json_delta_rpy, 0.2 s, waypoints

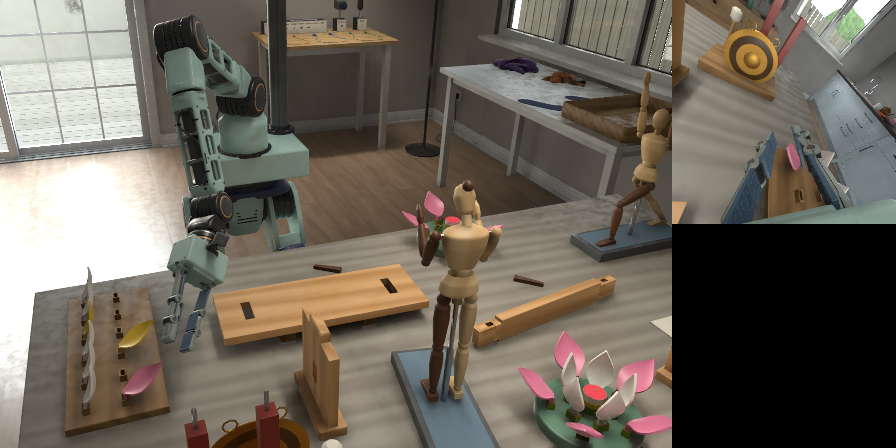R 695 -284 123, 81 -40 -44, 7 -67 74, 30. Base. Camera 1578 -352 790, -82 33 -46, 37 93 2

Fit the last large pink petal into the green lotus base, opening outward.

{"arm": {"position": {"x": 0.0, "y": 1.0, "z": -5.5}, "rotation": {"roll": -0.1, "pitch": -0.1, "yaw": 0.0}}}
